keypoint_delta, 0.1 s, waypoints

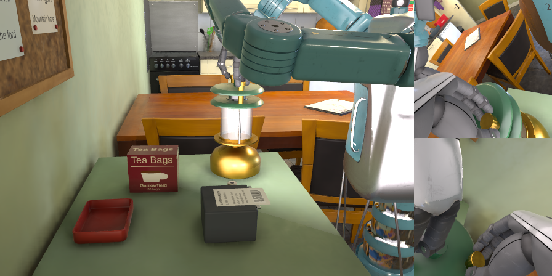R 82 155 1051, 1 100 1, -97 0 24, 22, tips 16 28 125, 24 65 125, 6 66 125. L 92 156 934, -1 100 -1, -47 -1 -88, 22, tips 15 -29 124, 24 -66 126, 6 -66 125. Base. Camera 441, 0 32 95, 100 0 0

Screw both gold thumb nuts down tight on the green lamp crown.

R500500501498500535502500464t499498500i500501500m500501500 L501500500535500494467500509t501501500i500498500m500498500 B500500500
